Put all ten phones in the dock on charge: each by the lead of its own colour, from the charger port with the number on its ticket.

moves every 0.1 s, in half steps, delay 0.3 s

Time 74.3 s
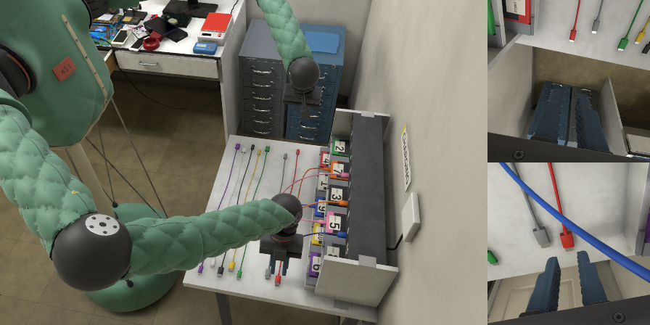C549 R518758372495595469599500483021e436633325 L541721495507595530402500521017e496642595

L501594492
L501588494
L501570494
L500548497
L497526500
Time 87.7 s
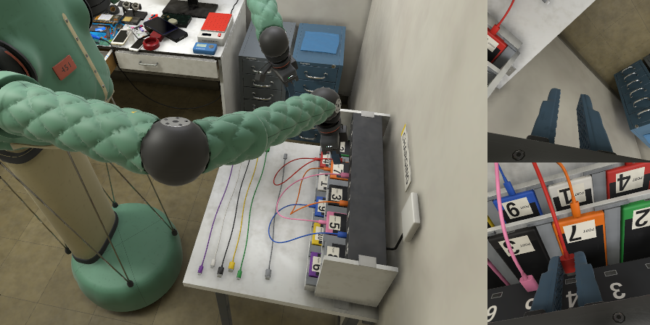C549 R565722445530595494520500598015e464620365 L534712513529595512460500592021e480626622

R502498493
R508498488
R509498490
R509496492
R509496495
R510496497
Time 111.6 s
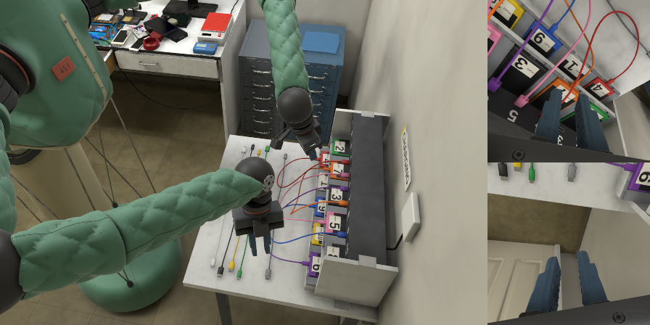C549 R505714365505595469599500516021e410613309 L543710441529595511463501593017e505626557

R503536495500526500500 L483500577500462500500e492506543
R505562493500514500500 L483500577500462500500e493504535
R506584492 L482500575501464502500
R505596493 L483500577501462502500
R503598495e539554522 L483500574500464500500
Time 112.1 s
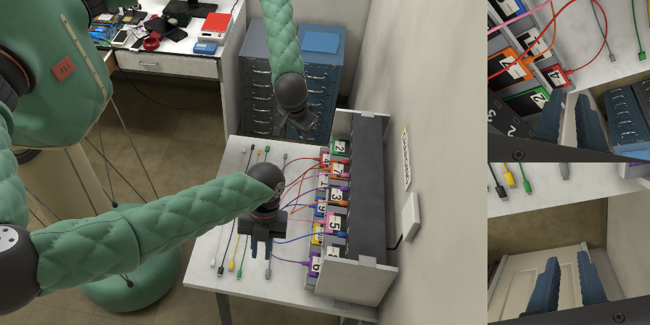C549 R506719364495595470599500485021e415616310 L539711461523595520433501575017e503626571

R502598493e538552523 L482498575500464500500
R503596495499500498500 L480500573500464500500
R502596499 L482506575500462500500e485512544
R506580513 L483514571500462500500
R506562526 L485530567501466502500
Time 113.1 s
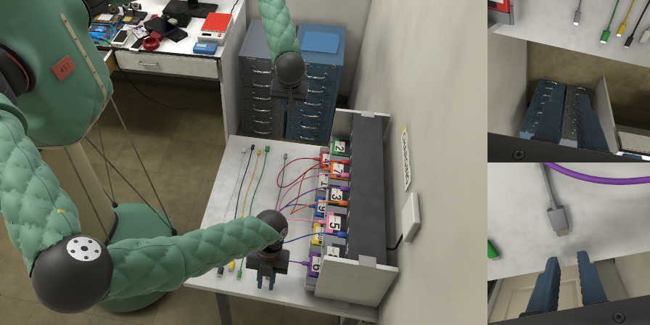C549 R509765365494595469598500483021e429638319 L532719499506595530402500520017e494631599

R499498498 L504600505
L505600503
L501600502
L500582490
L498562476
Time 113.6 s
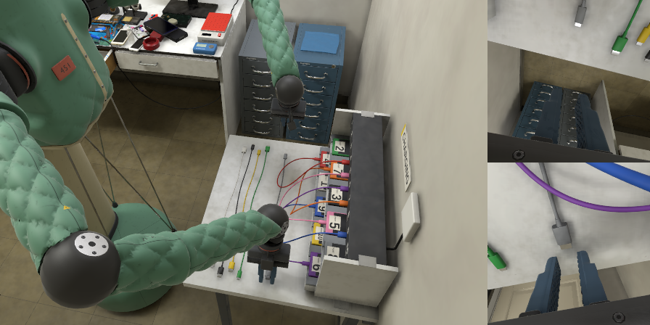C549 R510764369495595469598500483021e431639321 L533747504505595530402500517017e494646598

L494530461
L491506461
L492496475
hold
hold
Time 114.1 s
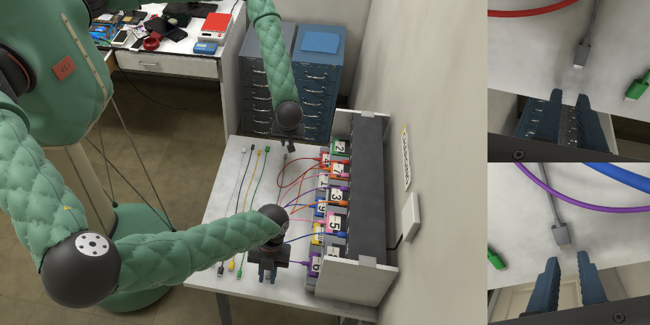C549 R510764369495595469598500483021e431639321 L533765500505595531402500517017e496654591

L500496503
hold
hold
L500498500
R499498498
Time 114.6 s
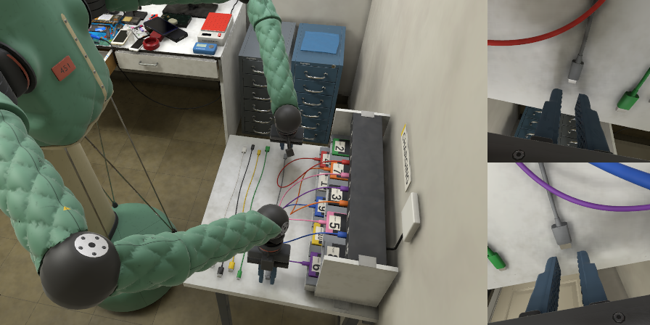C549 R510764369495595469598500483021e431639320 L532764497505595530402500518017e497654589

L499498498
R498496501
hold
hold
R499496508 L496496495
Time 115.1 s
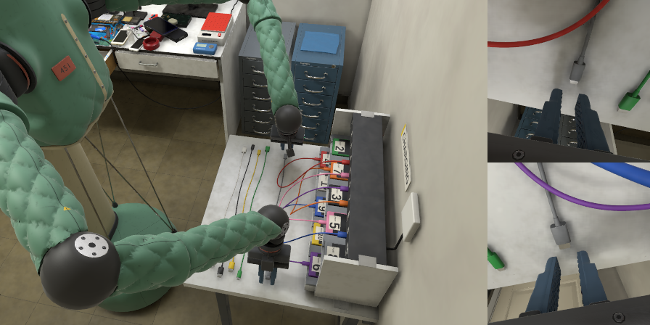C549 R510765368495595469598500483021e431639320 L533764496505595530402500518017e497655589

R501496520 L494496484
R502498527 L492498475e512506464
R503498529 L493500472
R502498527 L492498475
R500496526 L493496480
R500500518500498500500 L494500487
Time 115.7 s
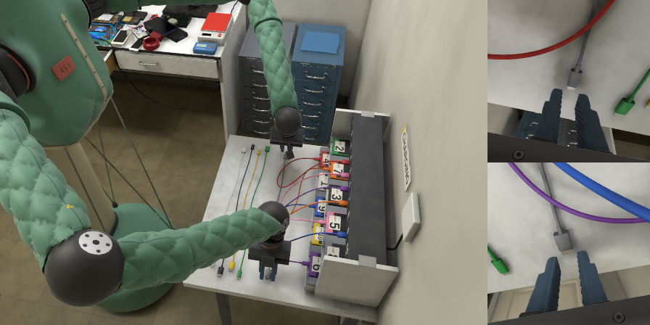C549 R510764372495595469598500483021e432639322 L532764493505595530402500518017e498655586

R498508507 L496508495
R497512503 L497512500
R498510501 L498510501
R498504501 L498506501
R498502501 L497504503
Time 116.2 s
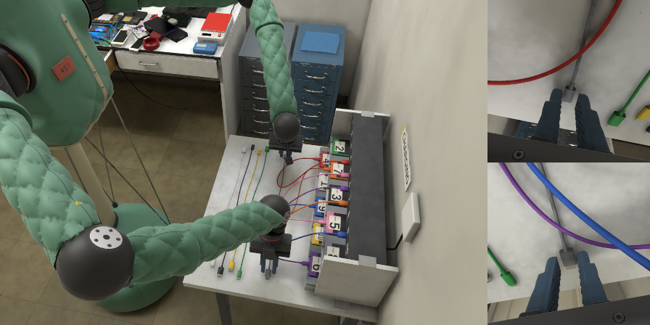C549 R511766377495595469599500484021e435641325 L531766488505595530402500518017e499656581

R498500501
hold
hold
R498498501500500500479 L500498503500500500483
hold
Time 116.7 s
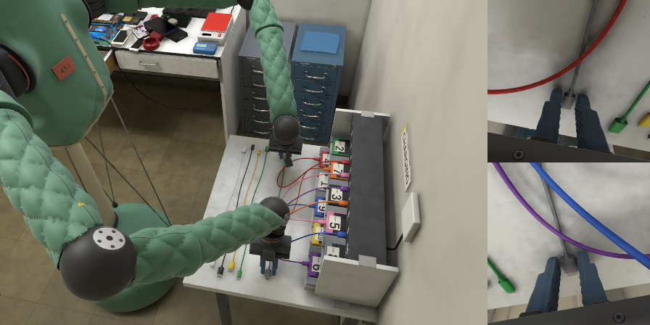C549 R511768377495595469599500484021e435642325 L531767488505595530402500518016e499657581

hold
hold
R496494501 L496494501
R493480504 L492480499
R485466507500498500500 L482466500500502500500
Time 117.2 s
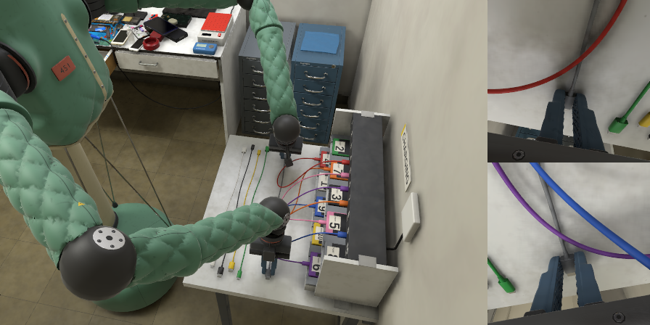C549 R511768377495595470599500484015e435642325 L531767488505595530402500518011e499657581

R464460517500494500500e496478495 L462462501500508500500
R440466521500486500500 L439466504500514500500
R423474523500480500500 L420472504500522500500
R412478519498476501500e459516466 L414470496500528500500
R419466505498472501500e449514457 L424458477500530500500
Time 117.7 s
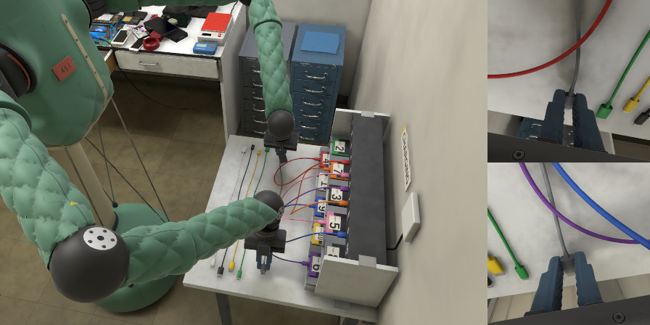C549 R506762379496595469599500487015e433638323 L525762488507595530402500521011e499654583

R434452490500470500500 L445442455501530502500e516474466
R460444474501468502500 L471434441501532502500
R484432462501464502500 L494420430500532500500
R495434457500464500500e443476466 L498424429500532500500
R501432457500464500500e437494464 L502424428500534500500
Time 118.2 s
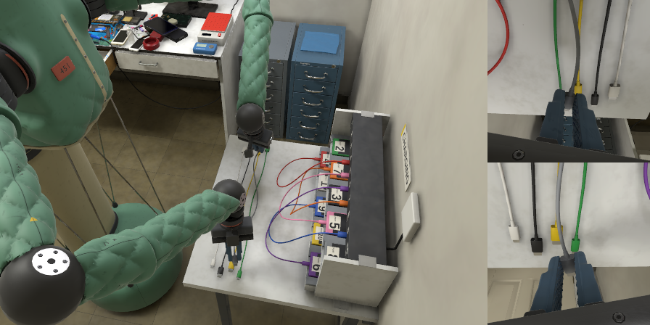C549 R486752380504595469599500512015e420635312 L507751483515595527411500546011e499648584

R501434457498464501500e440494469 L502424428500532500500
R501434455498462501500e439486470 L506424425500534500500
R504436452499462498500e445478478 L507430424500534500500
R509440451499464498500e447478479 L512438420498532501500
R513444447500464500500e448484481 L517448413500532500500
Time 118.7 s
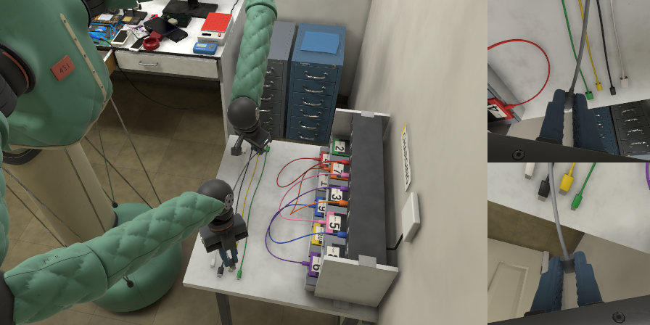C549 R486735368513595473589500545015e401629302 L507731463522595522429500571011e504636571

R517450445500464500500e453486484 L523456408499534498500
R518456441500464500500 L526466406499534498500
R523460440499464498500 L531476406498532501500
R527464439500464500500 L534484407500532500500
R530470439500462500500 L536488405499534498500
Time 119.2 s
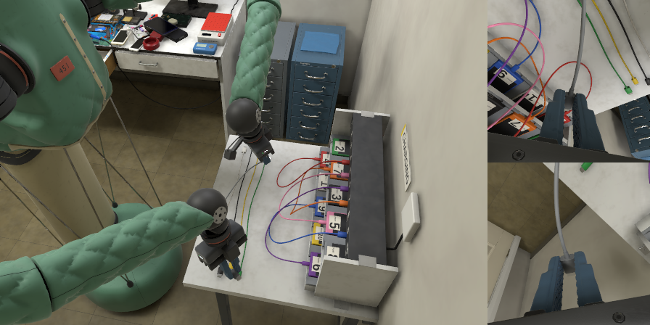C549 R489721354522595479569500572015e383623295 L511717439528595514455500589011e506627554

R530476436499462498500 L537490404499534498500
R531480438499464498500 L537490404497534500500
R530482442499468498500e504496502 L536492405499534498500
R526484450500470500500 L536492405499534498500
R519486461498476501500 L537494407499532498500
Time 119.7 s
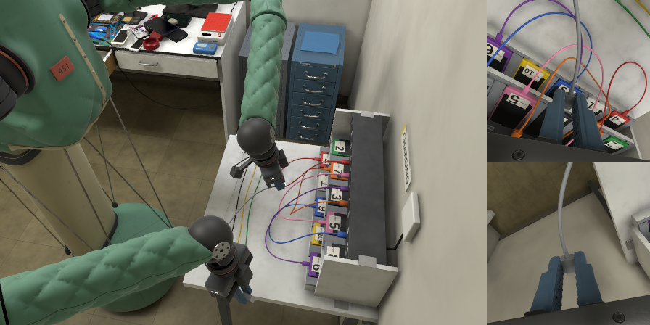C549 R497714336528595488541500591015e372622292 L521714413530595506483499599011e506626534

R514490473497484500500 L537502410497530500500
R507494489499492498500 L536524418497526500500
R500496500 L536550437499520498500
L531572462
L526584481
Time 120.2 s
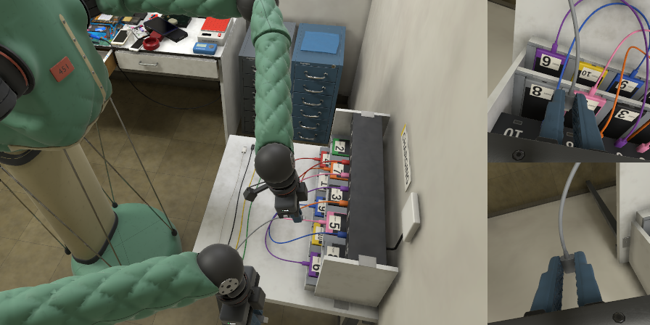C549 R503712324531595494520500598015e369622292 L532715384530595496515500599011e503632510

L520582493
L513568497
L508550501
L507534502
L501516502
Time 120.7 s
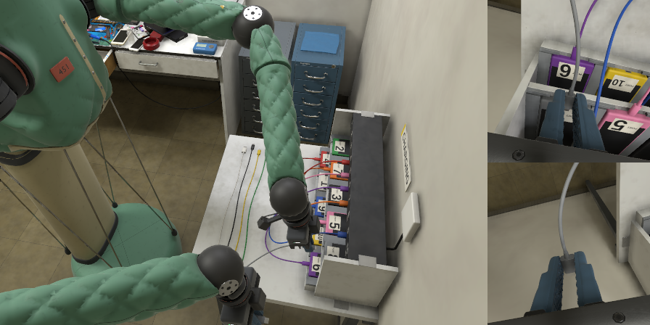C549 R503712324531595494520500598015e369622292 L538734378530595494520500598011e500643502

hold
hold
hold
hold
hold
R498496504 L498496504
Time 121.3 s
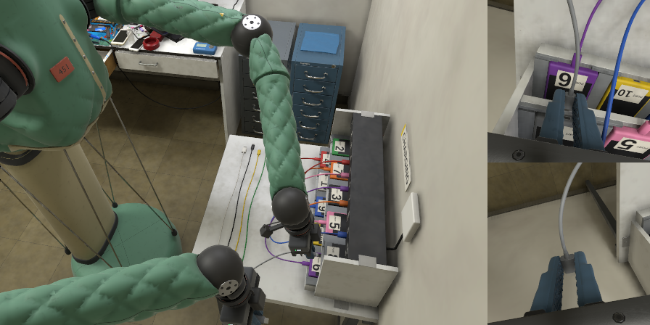C549 R503712324531595494520500598015e369622292 L540740377530595494519500598011e499648500

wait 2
L504496505
L511496507
L514496504
L511496501
L510496500
L511496501
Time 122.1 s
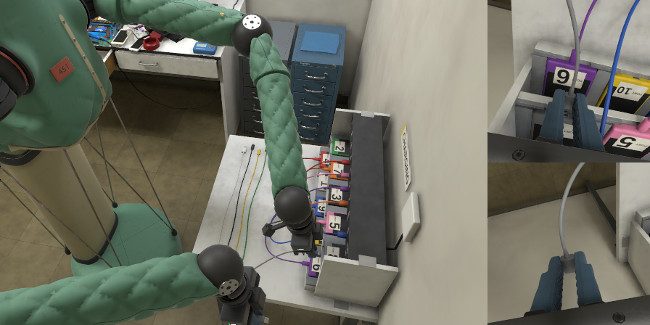C549 R503712324531595494520500598015e369622292 L541740378530595494519500598011e499648500

L513496500
L516496500
L517496499
L518496500
hold
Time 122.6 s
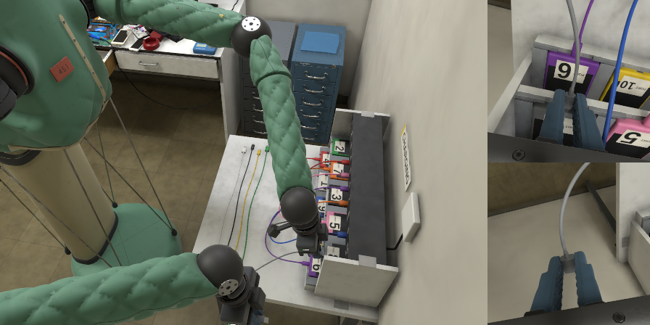C549 R503712325531595494520500598015e369622292 L544740377529595494519500598011e499648499

hold
L507496502
L500496503
L495496504
L493496504
R495494504500498500500 L491496505
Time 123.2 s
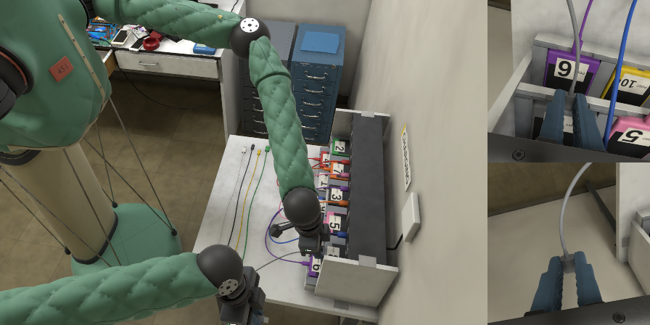C549 R503712324531595494520500598015e370622292 L545740377529596495520500598011e498649498

hold
R495494504500500500500
hold
L494496505501500502510
L493496504501500502508
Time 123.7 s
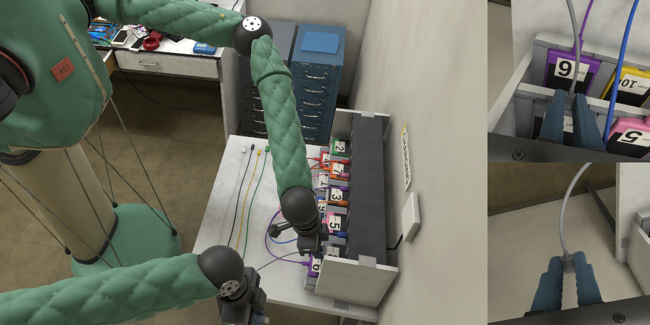C549 R503712324530595494519500598015e369622292 L545740377531595494519500598011e499648500

hold
hold
L500494503
L495478504
L490458503
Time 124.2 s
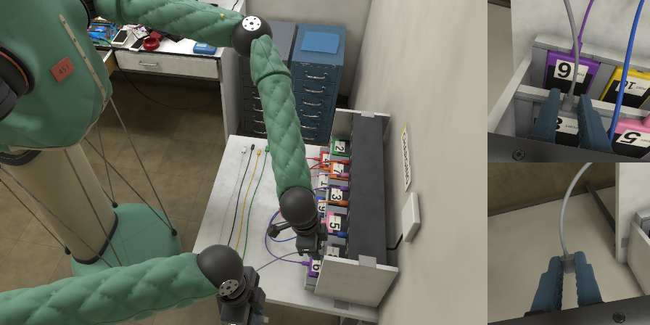C549 R503712325530595494520500598015e369622292 L544740377530595494519500598018e499648499

L480436504
R498494507 L471422509
R504494520 L464412517
R515496537 L462408526
R526496556 L463422552500494500500
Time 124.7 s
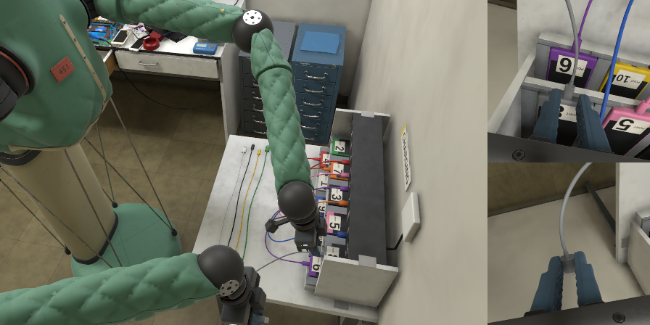C549 R503712325530595494520500598015e369622292 L542733378530595494519500598019e500643501

R531496568e576486523 L468446581500486500500
R538494580 L478472599498480501500
R542492588 L483490608500476503500
R541496590 L484498612501476502500
R541496590e592490538 L482500613501476502500
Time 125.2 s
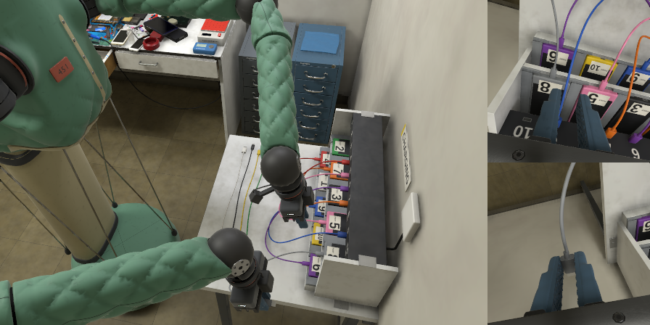C549 R509712337530595494520500598015e383619296 L532712391531595496513500599019e504628520

R541496590 L484498612500476500500e504496577
R540494589 L484498609500476500500e500492572
R541494593 L484496612501476502500e499498577
R540498592 L482500613501476502500e495504579
R543494592 L484496612500476500500
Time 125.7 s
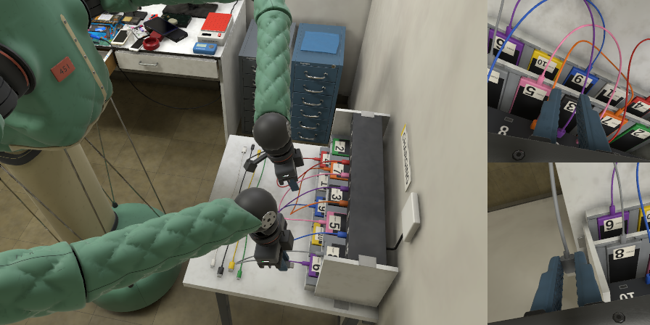C549 R520712358530595494520500598015e399615302 L529712417531595501494501600019e506626539

R541496590 L483500611501476502500
R544494591 L485496601501478502500
R545502585 L484498591500480500500
R556516568e583518566 L487498576502484499500
R565528547e578522565 L490498557501488502500
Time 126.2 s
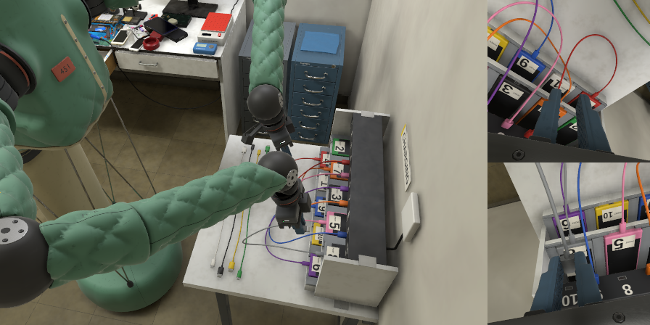C549 R533711384530595494520500598015e423614317 L526711449529595509470500595019e504623567

R563538523e563532554 L496498532
R554538502e546540540 L496498511500498500500
R540528492 L497496500
R525520492
R512508495
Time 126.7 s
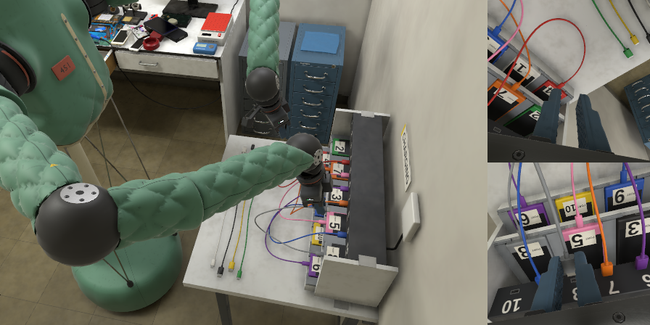C549 R548717397530595494520500598015e437617328 L524712463528595512460500592019e501623578

hold
hold
hold
hold
hold
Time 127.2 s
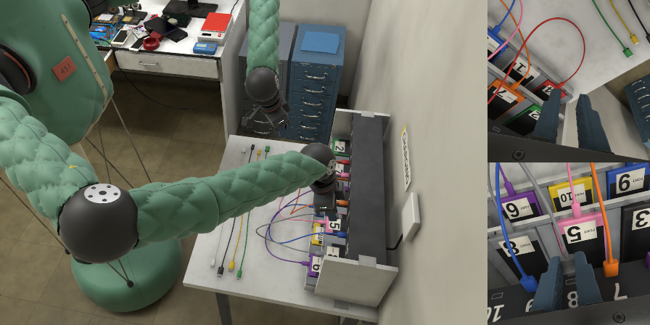C549 R555722396530595494520500598015e441621331 L524712463528595512460500592019e501623578

hold
R497496500 L497498500
R497496500 L497498500
hold
L498498501
hold
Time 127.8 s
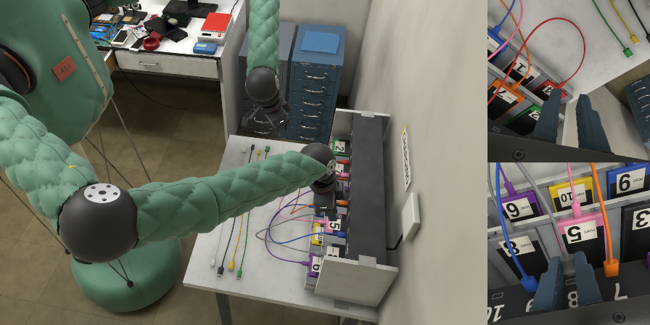C549 R555722395530595494520500598015e441621331 L524712463528595512460500592019e501623578

hold
R503498497
R511498494
R511498494
R509496498
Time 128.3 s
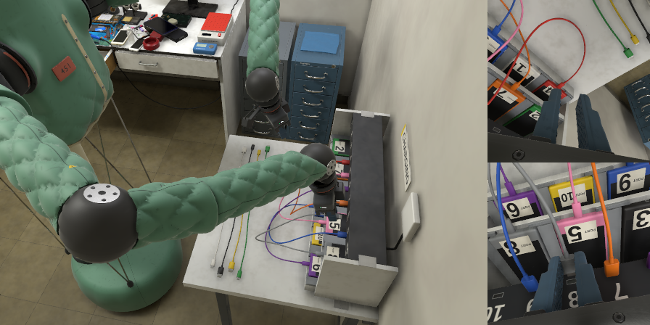C549 R555722395530595494520500598015e441621331 L524712463528595512460500592019e501623578

R510496500
R513496500
R514496498
R519496497
R520496496
